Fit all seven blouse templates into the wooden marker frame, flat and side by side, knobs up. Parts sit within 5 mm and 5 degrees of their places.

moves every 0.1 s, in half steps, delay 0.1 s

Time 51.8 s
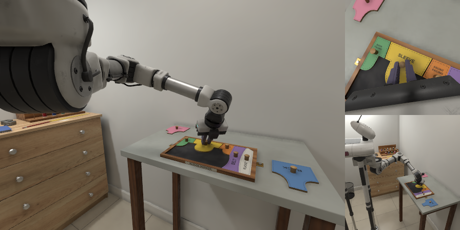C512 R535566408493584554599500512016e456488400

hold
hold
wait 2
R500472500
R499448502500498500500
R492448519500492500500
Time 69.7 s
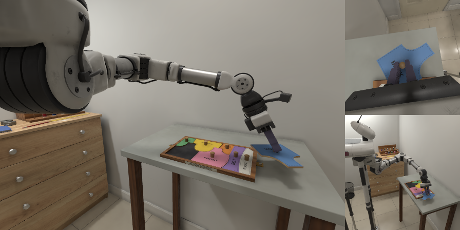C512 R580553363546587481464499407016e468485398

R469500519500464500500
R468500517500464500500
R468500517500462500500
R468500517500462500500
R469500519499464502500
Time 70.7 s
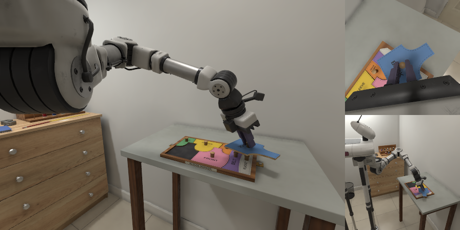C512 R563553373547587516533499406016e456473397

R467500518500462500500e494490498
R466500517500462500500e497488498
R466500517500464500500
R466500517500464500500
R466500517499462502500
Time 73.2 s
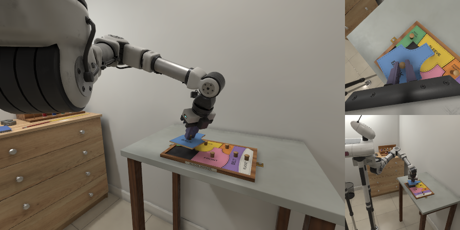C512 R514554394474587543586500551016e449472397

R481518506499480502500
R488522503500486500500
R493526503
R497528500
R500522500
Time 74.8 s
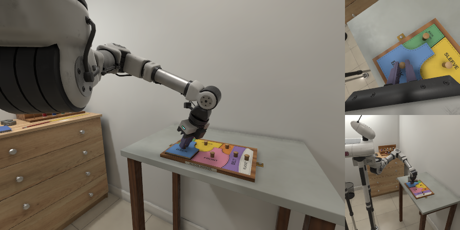C512 R509564395467587538577501564016e449478398

R500508500
hold
R500502500
R500502500
R500502500
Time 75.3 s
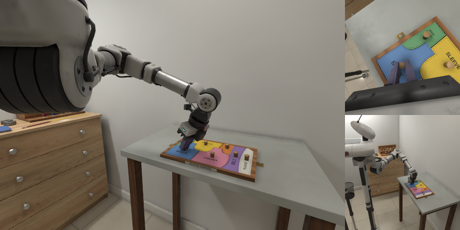C512 R510566395467587538577501564016e449480399

hold
hold
R500500500500500500510
hold
hold
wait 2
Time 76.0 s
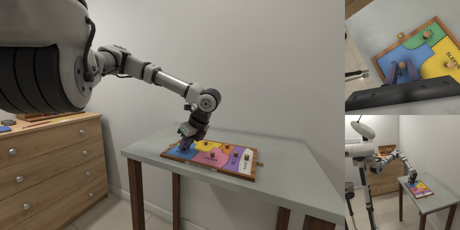C512 R510566395467587538577501564026e449480399

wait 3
R500474500
R500448500
R498450499500506500500
R498464499500514500540
R500464497500520500540
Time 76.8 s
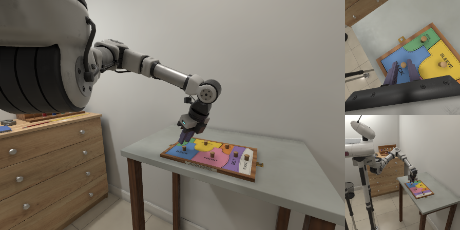C512 R509558395468587538578501563026e447475397

R500454497500526500540
R498446496500530500540
R499442494500532500540e459480488
R501442496499534502540e456500493
R500442497499532502540e458496490
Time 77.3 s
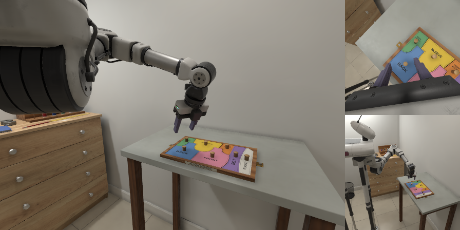C512 R509545394479587545591501541067e439467394

R500448497500528500529
R500458497502524501500
R500470497502518501500
R501480498500512500500
R500490500
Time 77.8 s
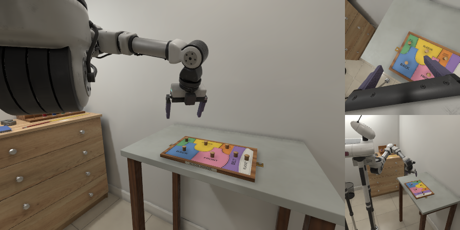C512 R509532393490587549599502517110e430464391

hold
hold
hold
hold
hold
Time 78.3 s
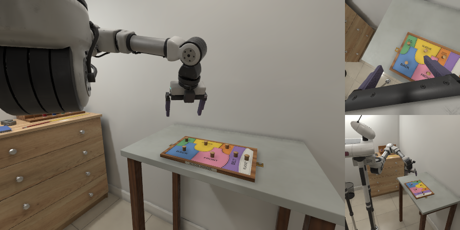C512 R509531393491587549599501515110e429464390

hold
hold
hold
hold
hold
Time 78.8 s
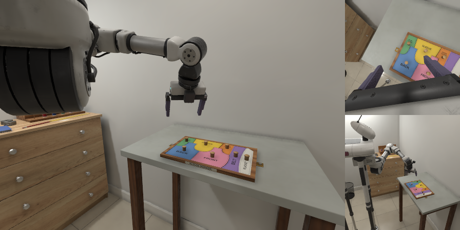C512 R509531393491587549599501515110e429464390

done
